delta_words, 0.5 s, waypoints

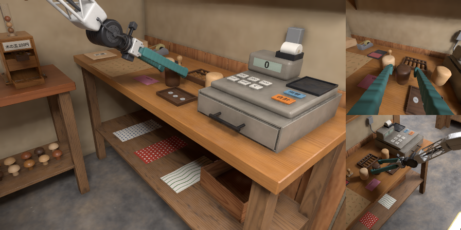R -4 364 1132, 54 52 66, 78 0 -63, 107. Camera 1282, 0 47 88, 100 0 0

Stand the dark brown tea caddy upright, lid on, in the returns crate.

R right 1 down 2 away 1 close 64
